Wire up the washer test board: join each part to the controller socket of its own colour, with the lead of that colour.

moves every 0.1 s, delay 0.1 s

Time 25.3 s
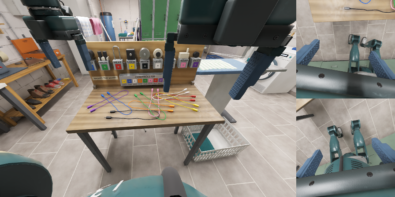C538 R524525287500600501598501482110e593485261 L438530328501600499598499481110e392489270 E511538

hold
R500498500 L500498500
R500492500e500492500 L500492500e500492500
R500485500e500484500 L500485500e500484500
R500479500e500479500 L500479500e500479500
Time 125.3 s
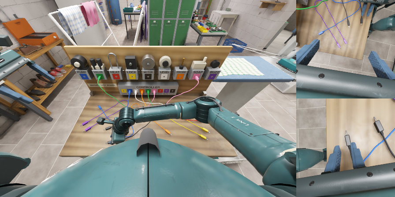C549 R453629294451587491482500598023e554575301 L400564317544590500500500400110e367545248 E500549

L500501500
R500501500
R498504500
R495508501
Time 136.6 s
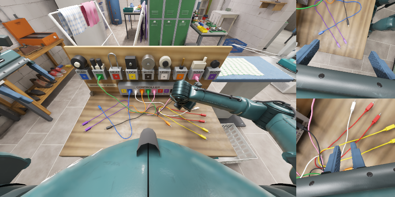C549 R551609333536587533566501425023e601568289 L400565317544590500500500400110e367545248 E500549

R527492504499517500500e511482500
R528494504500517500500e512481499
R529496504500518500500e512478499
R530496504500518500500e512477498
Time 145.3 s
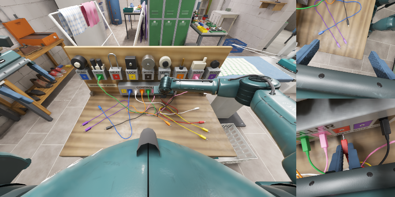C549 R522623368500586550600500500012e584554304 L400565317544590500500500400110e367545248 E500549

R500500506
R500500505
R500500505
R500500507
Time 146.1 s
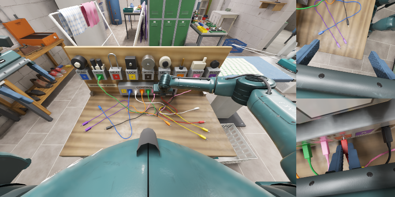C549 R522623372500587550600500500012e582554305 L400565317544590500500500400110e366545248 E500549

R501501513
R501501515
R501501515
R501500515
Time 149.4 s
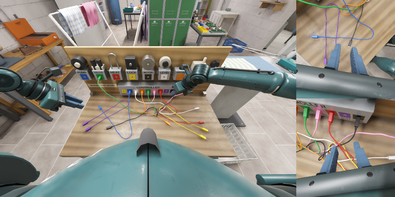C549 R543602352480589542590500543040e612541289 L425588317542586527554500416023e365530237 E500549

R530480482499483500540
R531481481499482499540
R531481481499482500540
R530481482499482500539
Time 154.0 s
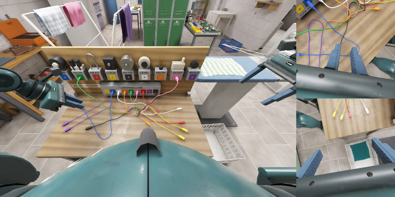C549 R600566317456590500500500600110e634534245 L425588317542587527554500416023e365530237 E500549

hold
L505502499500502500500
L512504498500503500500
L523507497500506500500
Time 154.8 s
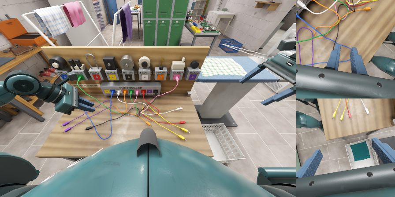C549 R600566317456590500500500600110e634534245 L439593315546586520542499409023e367551245 E500549

L549515494500513500500
L548516493500513500500
L548516493500513500500
L548516494500513500500
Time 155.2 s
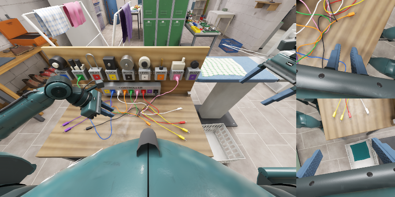C549 R600566317456590500500500600110e634534245 L461600312549586511523499403023e378571259 E500549

L548516494500513500500
L548516494500513500500
L548515494500513500500
L548515494500513500500
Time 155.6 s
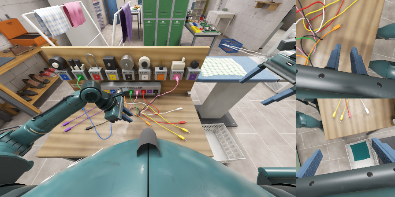C549 R600566317456590500500500600110e634534245 L482607309550587501503499400023e393582272 E500549

L548516493500513500500
L547516494500513500500
L547515494501513500500
L548515494501512499500
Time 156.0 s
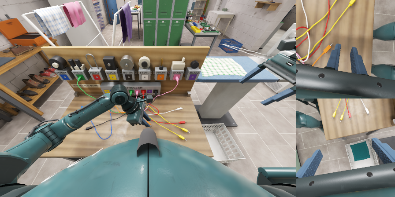C549 R600566317456590500500500600110e634534245 L504614306549587490482499402023e411589282 E500549

L548515494500512499500
L547515494500513500500
L547516494500513500500
L545516495500513500500
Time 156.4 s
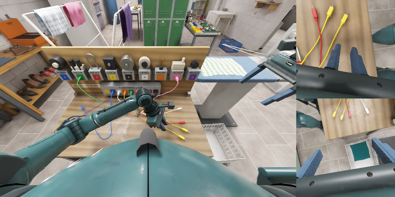C549 R600566317456590500500500600110e634534245 L525621303547586481463499407023e431591288 E500549

L541517495500513500500
L531516496501512499500
L521515497501511499500
L511512499500508500500
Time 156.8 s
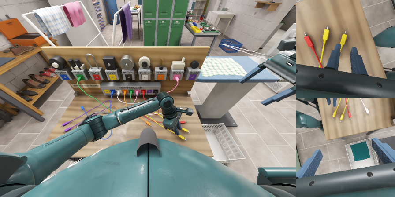C549 R600566317456590500500500600110e634534245 L542628301542586472445500416023e449589290 E500549

L504508500500505500500
hold
L499501500
L500501500500500500500
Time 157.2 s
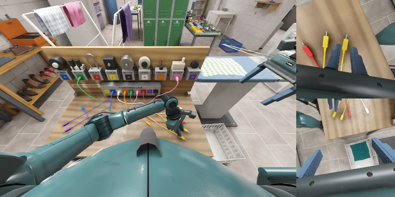C549 R600566317456590500500500600110e634534245 L545632300540586469438500421023e453588290 E500549

hold
hold
L500504500
L502508499
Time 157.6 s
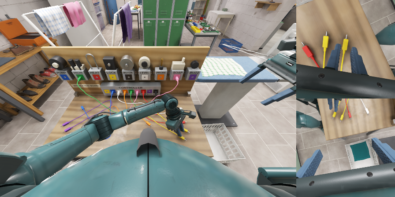C549 R600566317456590500500500600110e634534245 L545632300540586469438500421023e453588290 E500549

L503514497
L504517497
L504517497
L504514498
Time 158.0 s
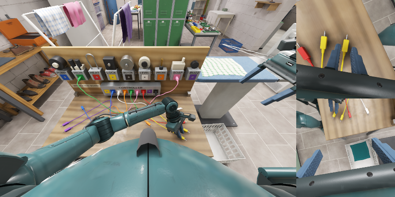C549 R600566317456590500500500600110e634534245 L546638299539586469438500421023e455590289 E500549

L502510498
L501506499
hold
L500501500
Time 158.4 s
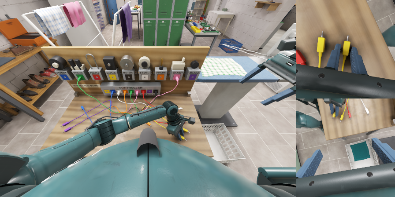C549 R600566317456590500500500600110e634534245 L548642298540586469438500421023e456591287 E500549

L500501500500499500477
hold
hold
hold
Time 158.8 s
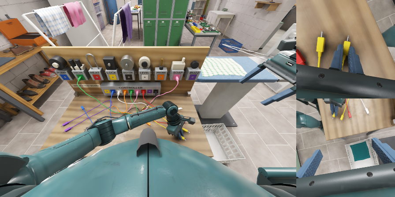C549 R600566317456590500500500600110e634534245 L548642298540586469439500421013e456591287 E500549

hold
hold
L501497501
L500491501
L500482500500498500500
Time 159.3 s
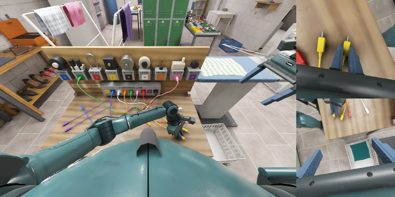C549 R600566317456590500500500600110e634534245 L548641298540586469439500421012e456591287 E500549

L498476500500497500500
L492475501500495500500
L484476504500492500500
L474481507500489500500
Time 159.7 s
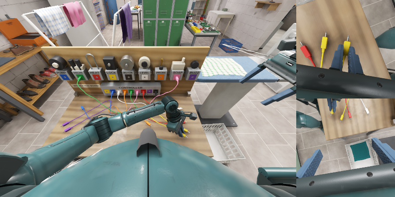C549 R600566317456590500500500600110e634534245 L545631299542587472444500417012e453590289 E500549

L465487509500486500500
L458493510499484500500
L455495512499483500500
L454496512500482500500
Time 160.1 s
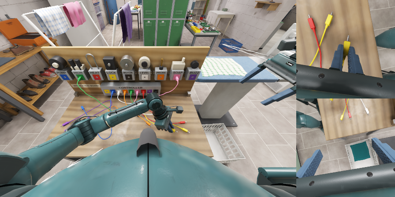C549 R600566317456590500500500600110e634534245 L529626304547586482464500407012e437592288 E500549

L454496512500482500500
L454496512500483500500
L454495512500483500500
L454496512500482500500
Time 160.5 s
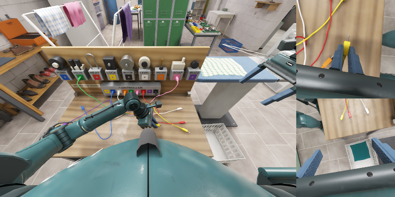C549 R600566317456590500500500600110e634534245 L509624309550586495490500400012e417592281 E500549

L454496513500482500500
L454495513500483500500
L454495513499483500500
L454496512499482500500
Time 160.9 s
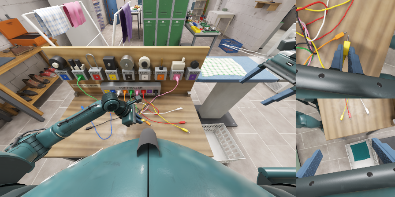C549 R600566317456590500500500600110e634534245 L488622315549586509518500402012e400589272 E500549

L454496512500482500500
L454496513500482500500
L454496513500483500500
L454496512500483500500
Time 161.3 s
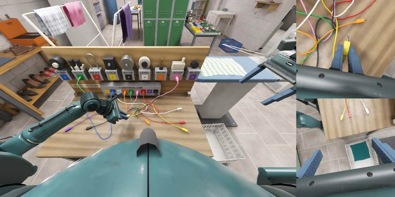C549 R600566317456590500500500600110e634534245 L468620320545586522544500410012e387583262 E500549

L454495512500482500500
L454495513500482500500
L455496513500483501500
L455496513500482501500
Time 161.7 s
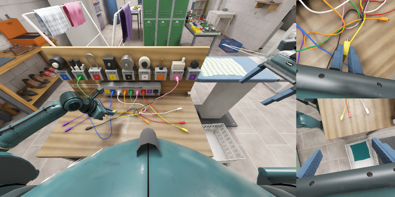C549 R600566317456590500500500600110e634534245 L447618326538586533566500425012e377574253 E500549

L456496515500482500500
L463498520500482500500
L471501526500482500500
L483504534501482500500
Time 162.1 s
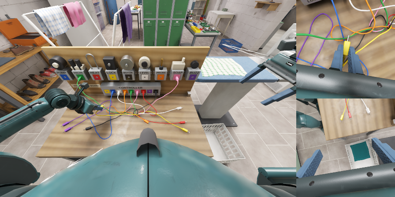C549 R600566317456590500500500600110e634534245 L430617334527587542584500446012e372567248 E500549

L491506541501482500500
L496507543500482500500
L499507541500483500500
L500508535500483501500
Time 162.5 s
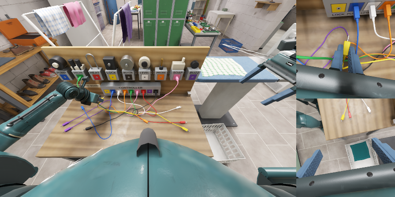C549 R600566317456590500500500600110e634534245 L426620351515587548596499471012e380576257 E500549

L500509529501483501500
L501509522501485500500
L501509515500488500500
L500508508500492500500
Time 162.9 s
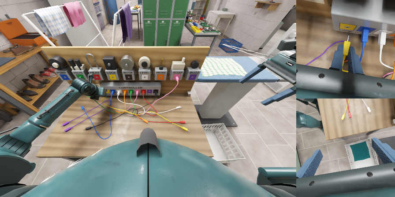C549 R600566317456590500500500600110e634534245 L426624363503587550600500494012e390583268 E500549

L500505504500496500500
L500503502500498500500
hold
L500500500
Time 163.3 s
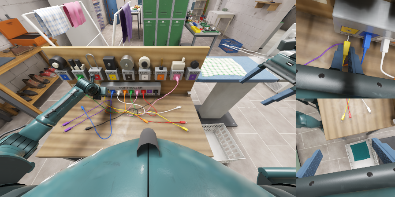C549 R600566317456590500500500600110e634534245 L426626364500587550600500500012e393584270 E500549

hold
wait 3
L499500501498501500500
L499501503
L500501505498500499500
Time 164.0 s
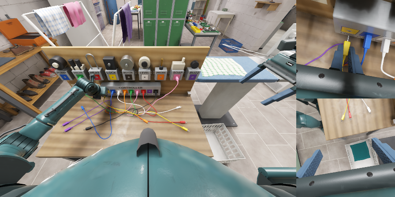C549 R600566317456590500500500600110e634534245 L426626365500587548600500499012e393584270 E500549

L500500506
L499499506
L500500506
L500500506
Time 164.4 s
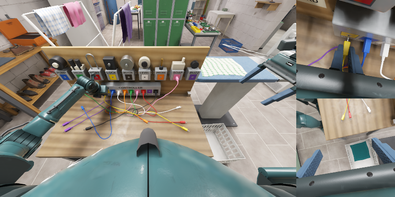C549 R600566317456590500500500600110e634534245 L426626367501588547600499500012e395584273 E500549

L500500506
L500500507
L500500507
L500500507
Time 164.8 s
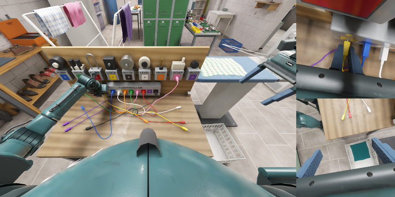C549 R600566317456590500500500600110e634534245 L426626369501588547600499500012e396584275 E500549

L500500509
L500500510
L500500510
L499500512
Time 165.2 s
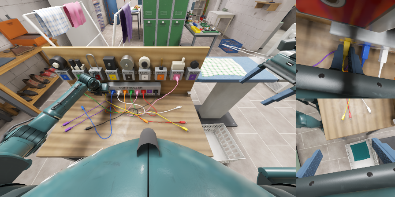C549 R600565317456590500500500600110e634534246 L426626371501589546600500500012e397583277 E500549

L499500514503500500500
L500502502500500500500
hold
hold
